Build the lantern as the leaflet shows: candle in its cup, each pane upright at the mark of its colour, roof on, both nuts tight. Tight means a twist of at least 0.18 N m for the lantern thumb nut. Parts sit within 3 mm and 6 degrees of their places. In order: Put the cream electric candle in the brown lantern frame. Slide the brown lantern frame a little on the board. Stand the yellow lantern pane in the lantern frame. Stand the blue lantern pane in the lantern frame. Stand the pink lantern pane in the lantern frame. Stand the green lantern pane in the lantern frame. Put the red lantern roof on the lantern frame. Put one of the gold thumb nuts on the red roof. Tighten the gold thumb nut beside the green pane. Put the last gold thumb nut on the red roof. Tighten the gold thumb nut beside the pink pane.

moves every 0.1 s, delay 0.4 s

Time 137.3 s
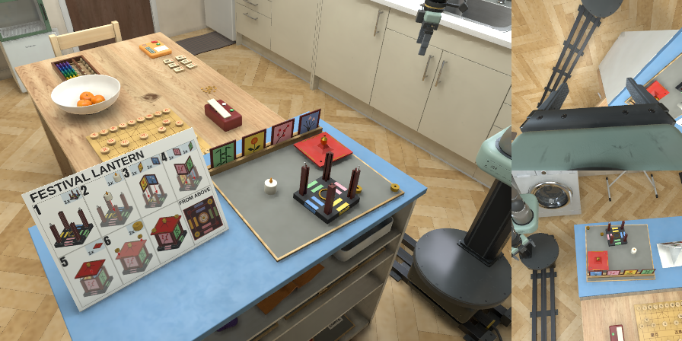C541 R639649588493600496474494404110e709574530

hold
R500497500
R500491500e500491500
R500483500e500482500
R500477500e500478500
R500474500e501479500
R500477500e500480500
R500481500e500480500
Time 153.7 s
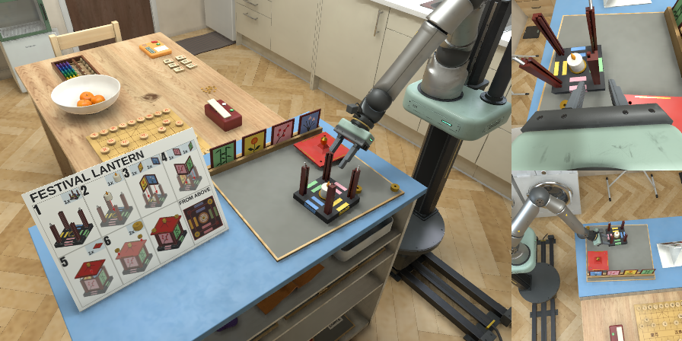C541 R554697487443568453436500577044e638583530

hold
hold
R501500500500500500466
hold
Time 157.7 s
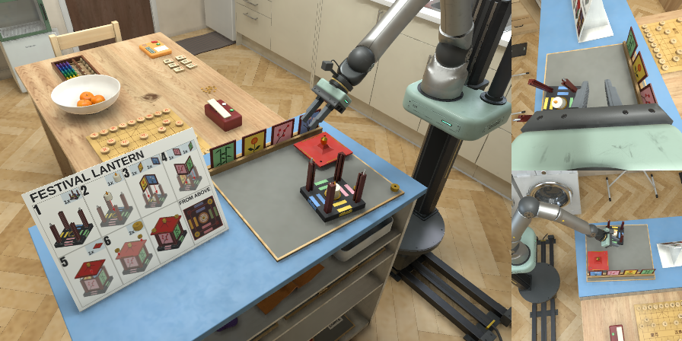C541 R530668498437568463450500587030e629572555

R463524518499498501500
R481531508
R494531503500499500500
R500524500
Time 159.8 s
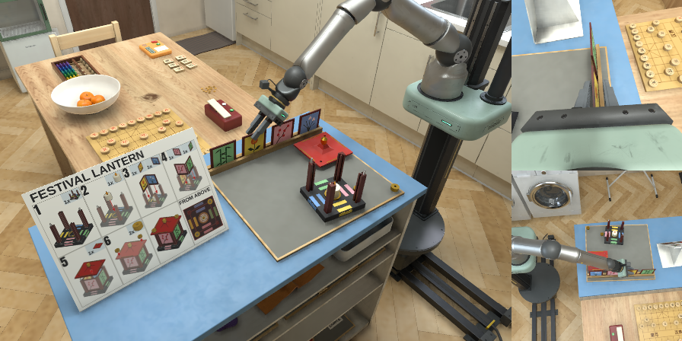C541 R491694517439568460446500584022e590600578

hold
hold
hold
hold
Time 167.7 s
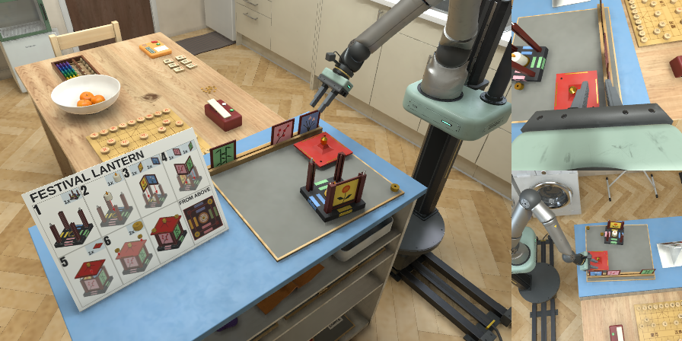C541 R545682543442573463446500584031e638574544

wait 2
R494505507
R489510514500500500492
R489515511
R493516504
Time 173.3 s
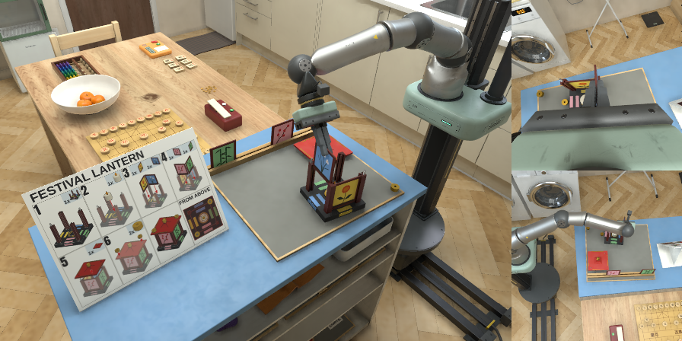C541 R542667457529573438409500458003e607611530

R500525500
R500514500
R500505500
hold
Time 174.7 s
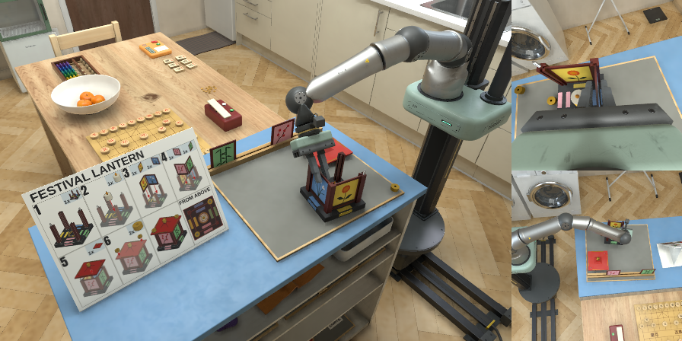C541 R542688457529572437409500458016e605619527

R494462517507516501500
R490468530509524500500
R487480544509527501500
R484493554507527501500
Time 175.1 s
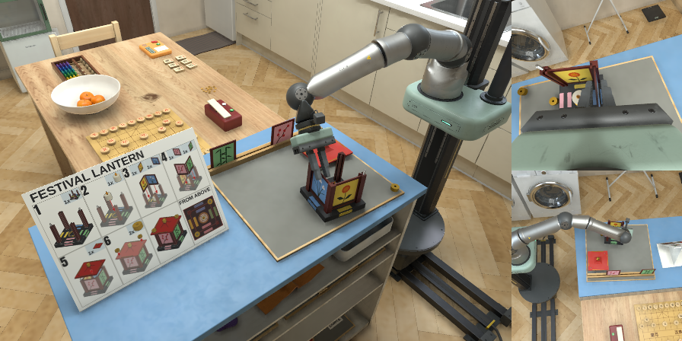C541 R541684458526574438408500461016e606617528

R483500559505526502500
R483501560504526502500
R484500559502526502500
R483501559500526503500e513484508
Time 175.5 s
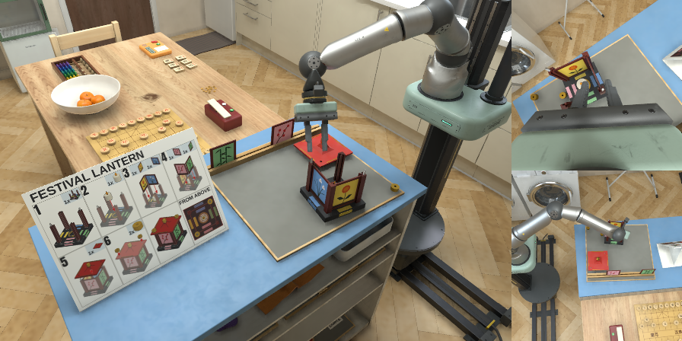C541 R537672473503581442400502497031e617600529

R484500559498526504500
R485500557496526504500
R485505552495525505500
R487513543494524505500
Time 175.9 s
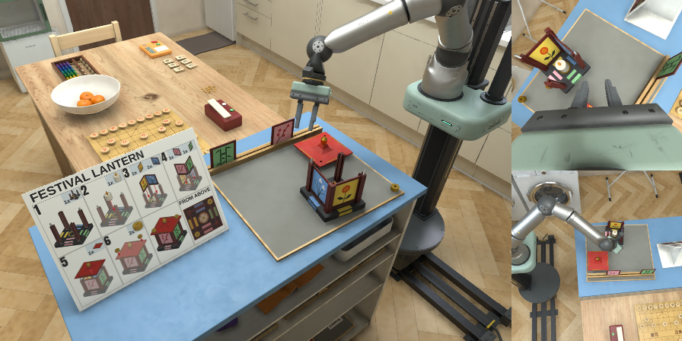C541 R529672500478583448407498536031e624589534

R492521525494520504500
R495525511494515504500e495510491
R498522503496510503500
R500515501498506502500
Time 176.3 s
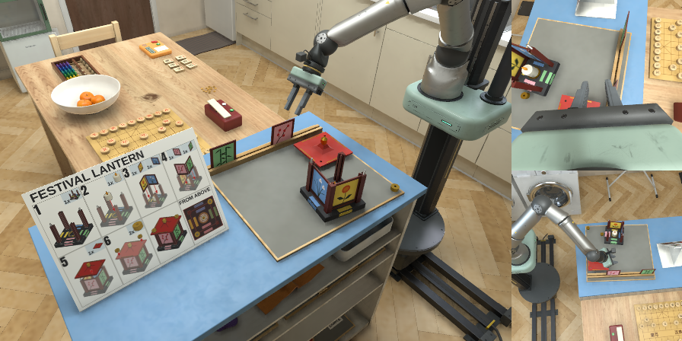C541 R522674524454577456428497570031e627583539

R500507500499503501500
hold
hold
hold
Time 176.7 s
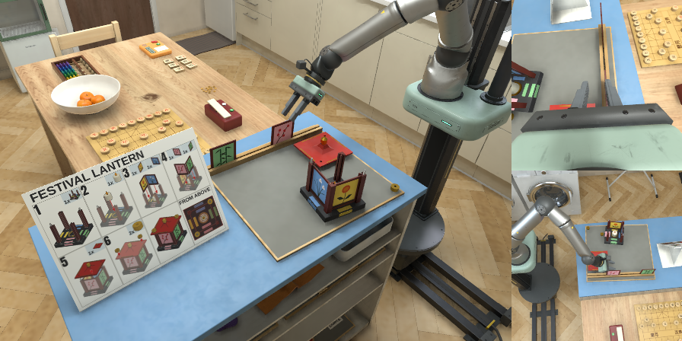C541 R521683529441571461444500583031e625586537

hold
R493505508
R488510514499500500492
R488515510
R492516503
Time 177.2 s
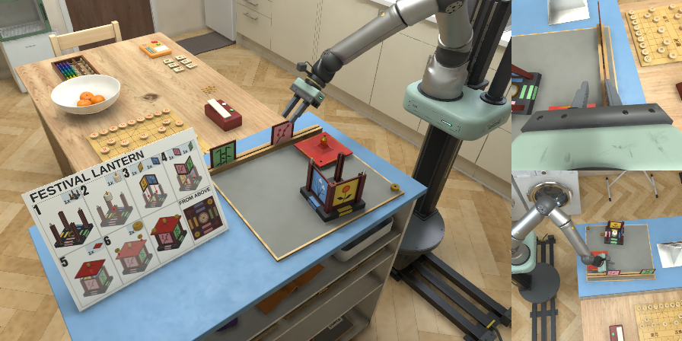C541 R521684529440571462446500584031e625587536

R495515499
R496513499
R498507499
R500503499
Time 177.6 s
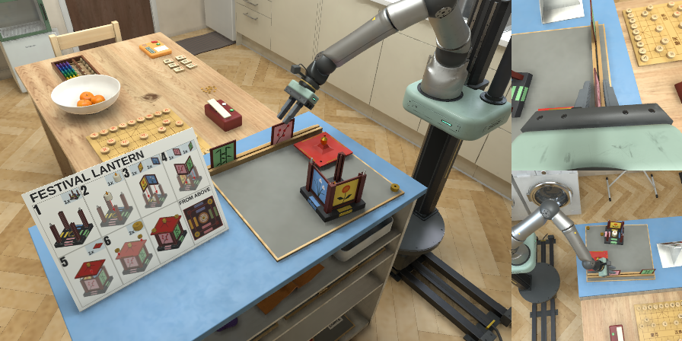C541 R516689533440570461446500584023e619590536

hold
R500500500500500500478
hold
hold
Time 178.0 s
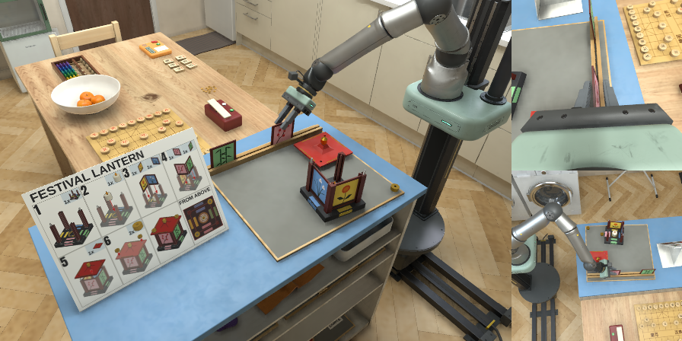C541 R515694532440570461446500584023e616594535

hold
hold
hold
R500484500501500500500e507492502
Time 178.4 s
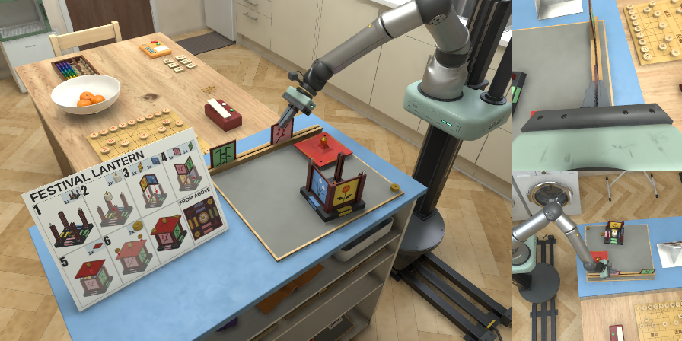C541 R515694532440570461446500584003e616594535

R501467499502497499500e513481509
R503455498504489497500e512475517
R504450496507481495500e510477519
R511450488508475494500e510482514
R521457476507472494500
R529470464506472494500
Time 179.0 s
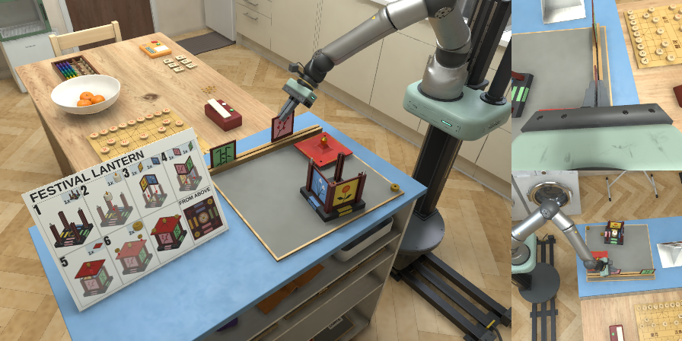C541 R515684532443572460442499582003e619590536

R534481456504472495500
R536487451501473496500
R537490451499474497500
R537491450497475497500
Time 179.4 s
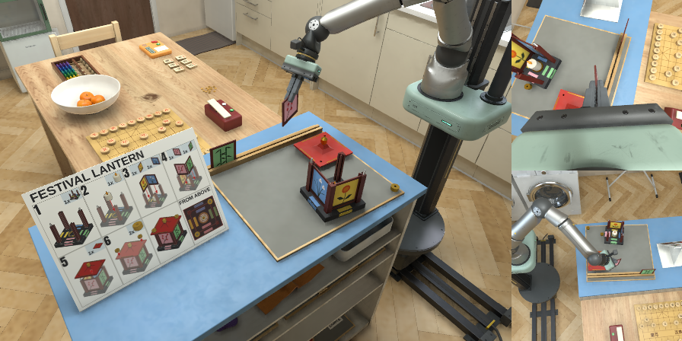C541 R522664524466580451416497554003e624582543

R537491450496475497500
R537491451494475498500
R536491452493476499500
R534491455492478499500
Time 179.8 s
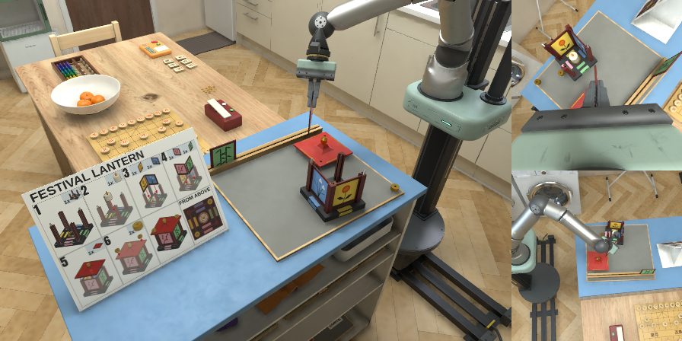C541 R538658503492582444401501516003e628580541

R531493460492481499500
R524498468492485499500
R518504476493489500500
R510509486496494500500
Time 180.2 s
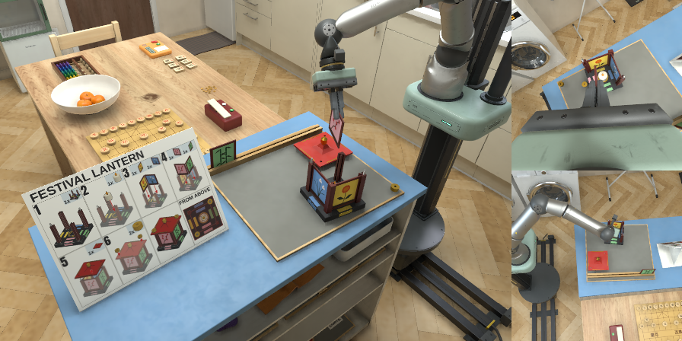C541 R554654481516577439402503479003e629581539

R504509495499497500500
R501506499500499500500
R500503500
hold
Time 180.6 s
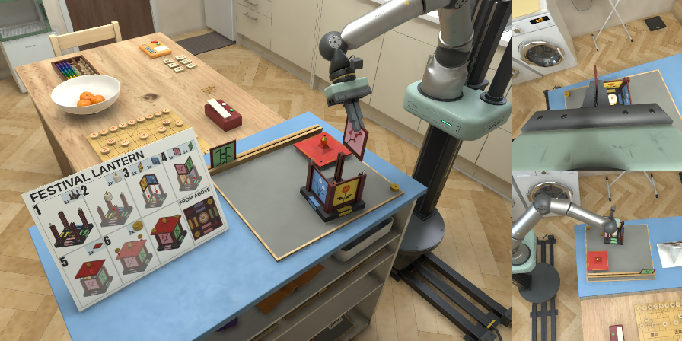C541 R564655468530570436409501458003e627584536

hold
hold
hold
hold
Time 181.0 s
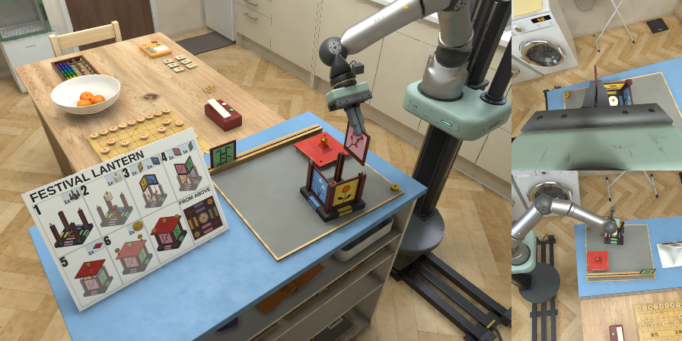C541 R565657468531570436410500457003e627586535

R500509500
R500517500
R500517500499501500500
R500512500
R500516500
R500524500e497510491
R500532500
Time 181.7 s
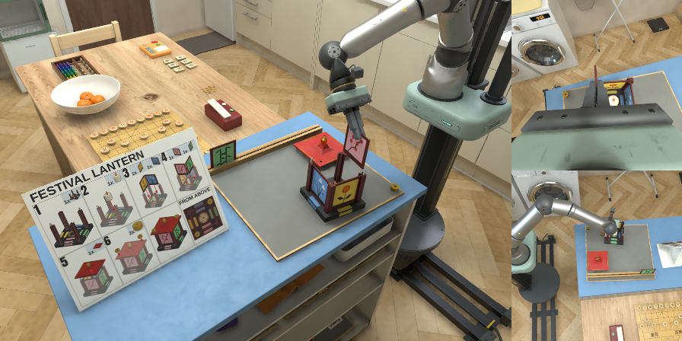C541 R565661468531570436410501457003e626587534

R500536500
R500538500
R500535500
R500525500
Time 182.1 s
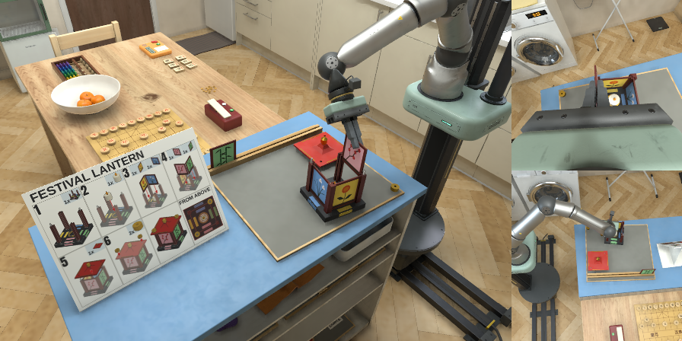C541 R565669468530570435409500458003e625590532

R500514500
R500506500
hold
hold
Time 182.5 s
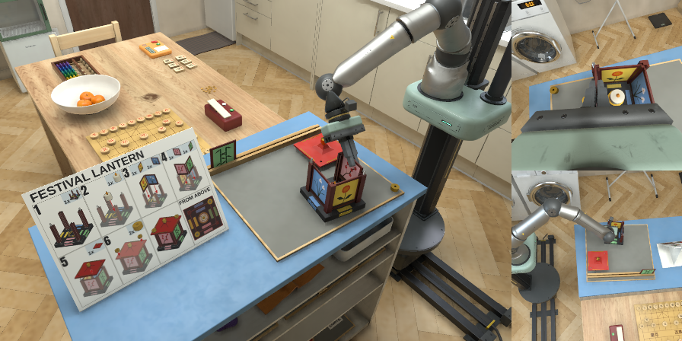C541 R565685468530570435409500458003e621597528

R500501500500500500513
hold
hold
hold
hold
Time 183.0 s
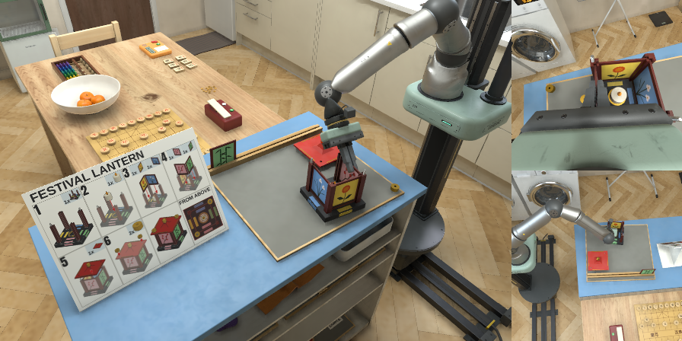C541 R565688468530570435409500458003e620598528

hold
hold
R499482501502502500500
R495465504504507501515
R481462509507515501500
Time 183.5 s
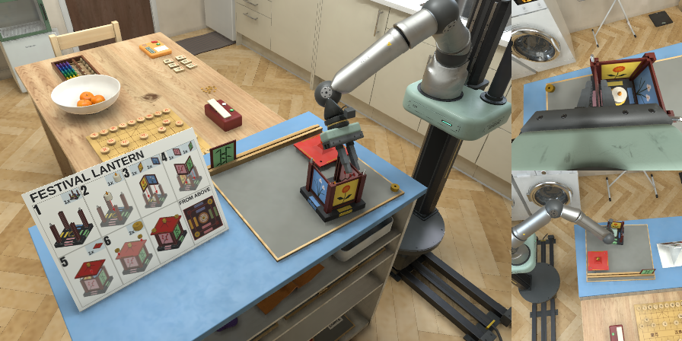C541 R565689468530570435409500458016e620599528

R463469513509522500500
R449483516508523501500
R442495519507523502500
R437501520505523502500
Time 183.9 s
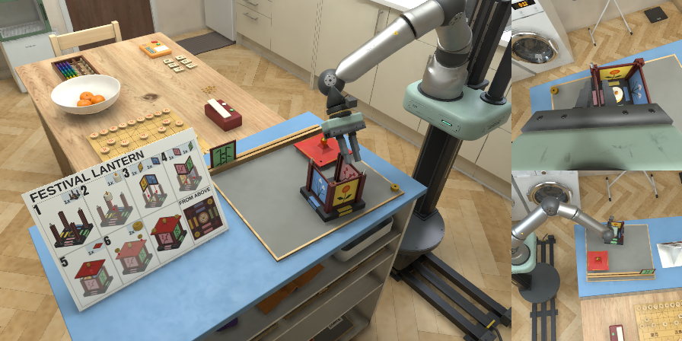C541 R563679469524573436406501465031e623594529

R437501519503523502500
R437500520502523502500
R437501520501523503500
R437501520499523504500
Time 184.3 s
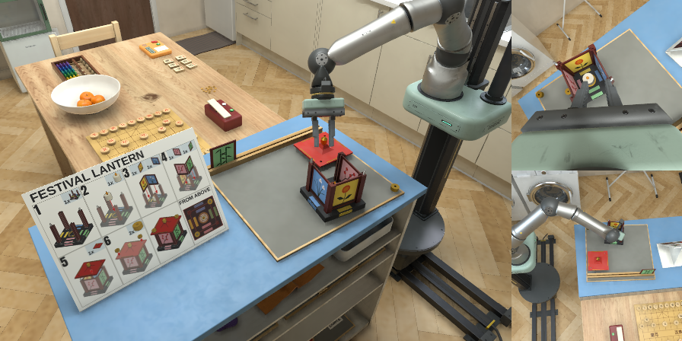C541 R539672477501580441400502500031e623593531

R438500519498523504500
R438500519496523504500
R438500520495523505500
R441504519493522506500
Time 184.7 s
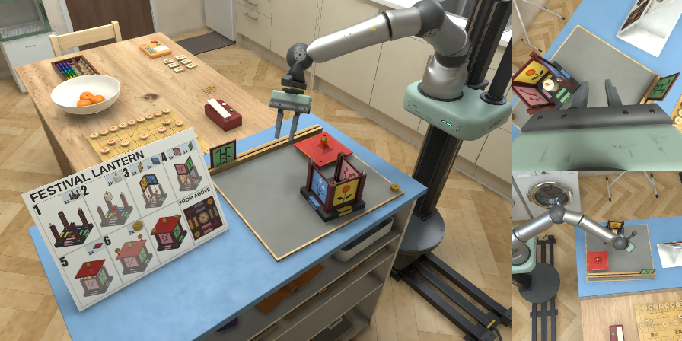C541 R511672485478582446406498535031e612602531

R449510516492521506500
R467520511493518505500
R484527505494514505500
R495524501495510504500
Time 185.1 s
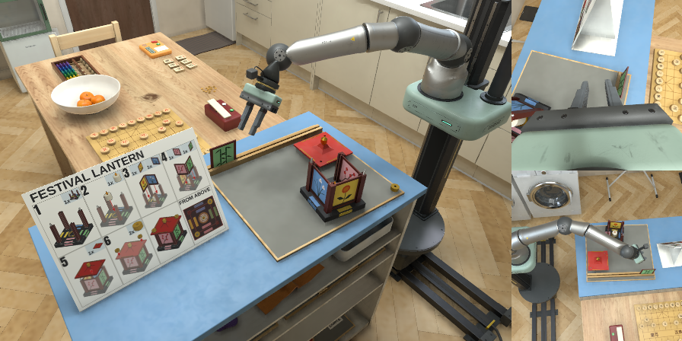C541 R484672494456577453424496565031e600615535

R498516500497506502500
R500508500498503501500
hold
R500500500
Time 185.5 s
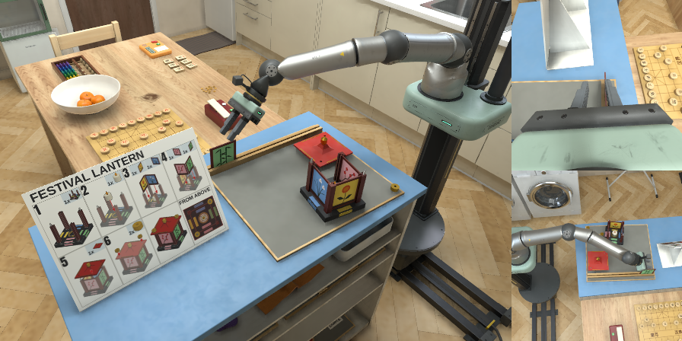C541 R472681498440569459443499582031e595626537

hold
hold
hold
R494505507
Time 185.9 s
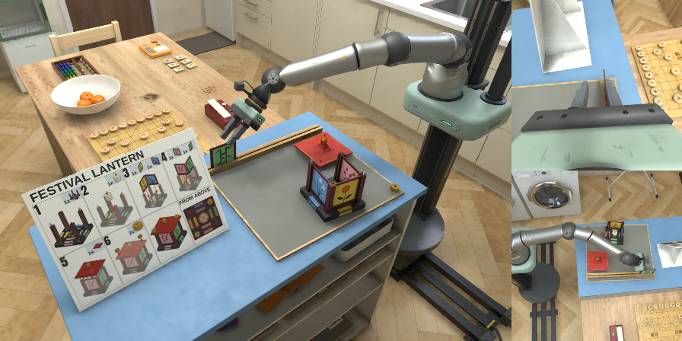C541 R472684498437567460446500584031e596626535

R488511513501500500492
R488515510
R492515503
R495515499
R496514499
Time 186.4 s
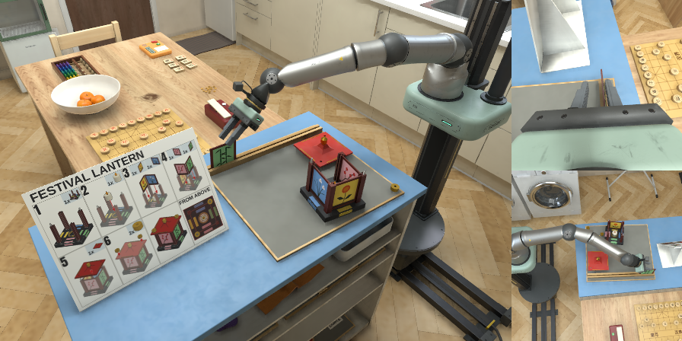C541 R470686500437567460446500584031e595627536

R498508498
R500502499
hold
R500500500499500500478
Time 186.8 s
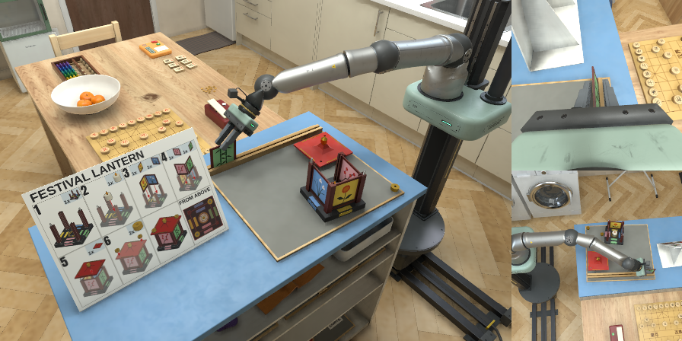C541 R466693501437567460446500584023e591634539

hold
hold
hold
hold
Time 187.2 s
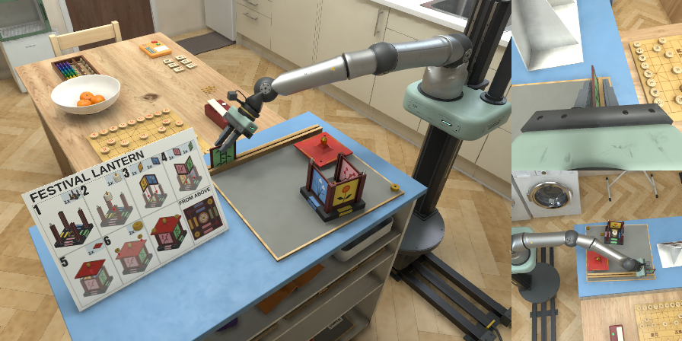C541 R466694501437567460446500584020e590636539

hold
R499482500499501506500
R498462500497503511500
R499447501496505514500
R501443499497506514500
R515446494498506511500e530458485
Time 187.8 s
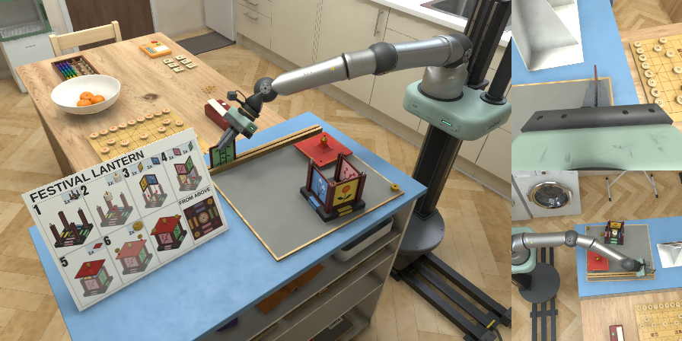C541 R466693501437566460446500584003e590636540

R532454490498506508500e540456480
R545469486498507504500e548460477
R553483483499506500500e552467476
R557490481500504499500e552472478
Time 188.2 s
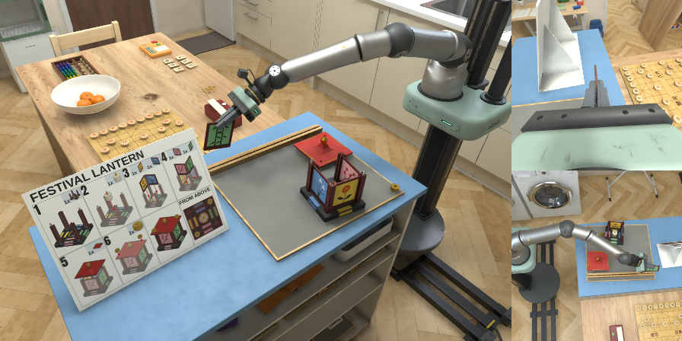C541 R466670501422549462453494588003e597620536

R558493481501504498500e551474484
R558494481502503496500e547472494
R558494480502501495500e542469505
R558493480502500495500e535465517
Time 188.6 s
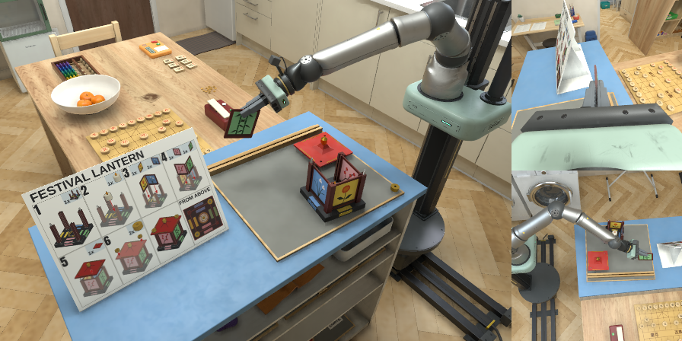C541 R487658494417544467461494592003e618603526

R558494480503499494500e524462529
R556495481503498493500
R551496483503497492500
R542502485501496489500
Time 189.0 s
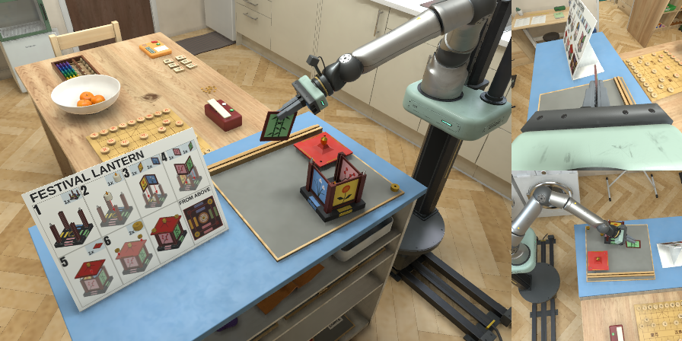C541 R513654486418550471464494593003e639590523

R533506488499497487500
R519510493499498491500
R508511496499499496500
R501508498
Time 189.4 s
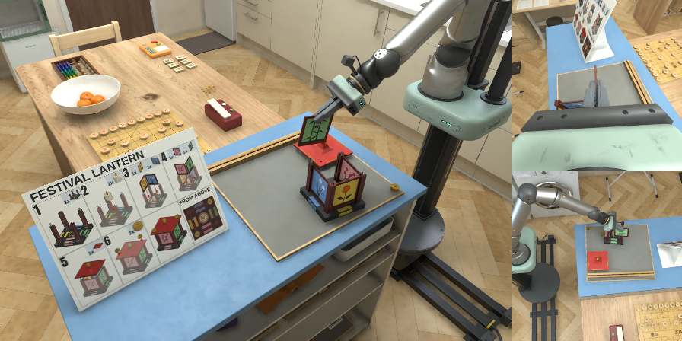C541 R537653478425559471460495592003e646574538

hold
hold
hold
R500500500
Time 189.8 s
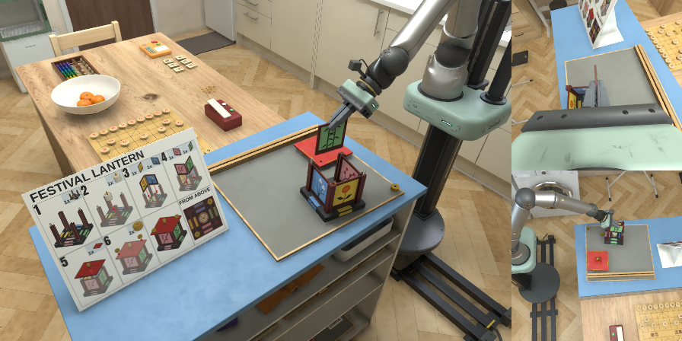C541 R544657475433567469458500591003e641571546

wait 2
R500509500
R499517500
R499516499
R500512500
R501517501
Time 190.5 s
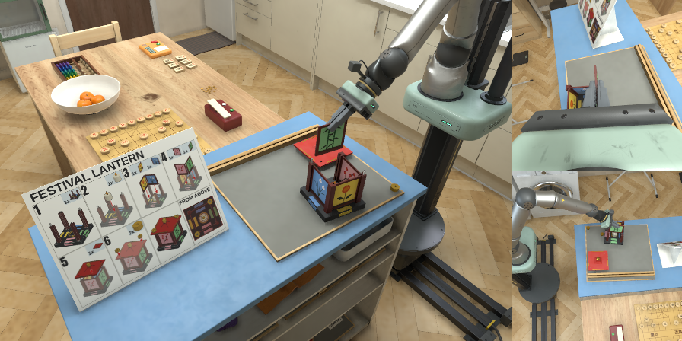C541 R544657475433567468458500591003e641571546

R500525500
R500532499
R500536500
R500537500
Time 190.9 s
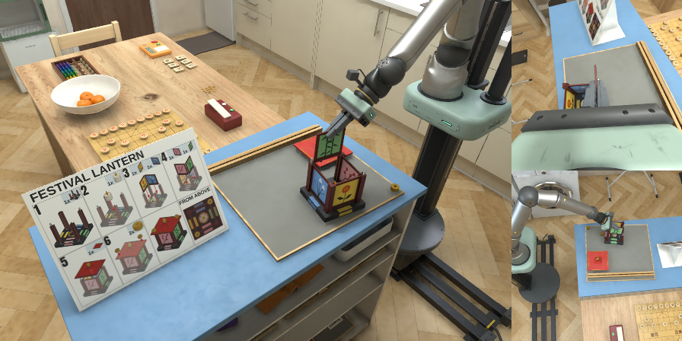C541 R544664475433567468458500591003e642574540

R500534500
R500524500500500501500
R500514500
hold
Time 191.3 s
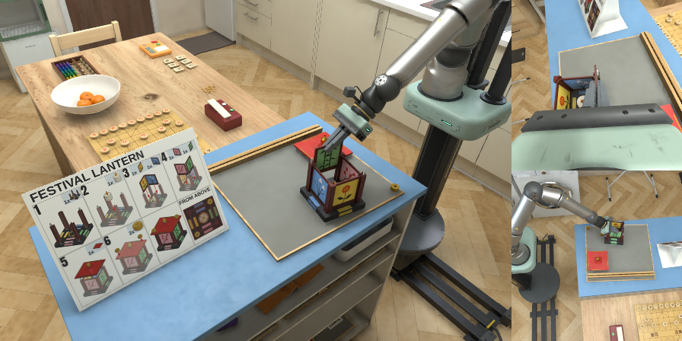C541 R544677475433567468458500591003e648583526

R500501500
R500501500
hold
R500501500500500500513
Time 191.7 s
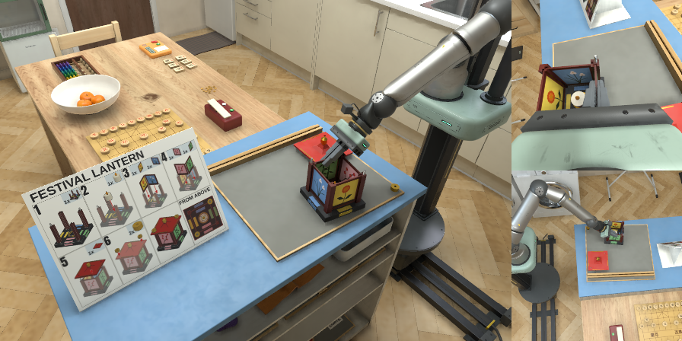C541 R544688475432566468458500591003e653595514

hold
hold
hold
hold
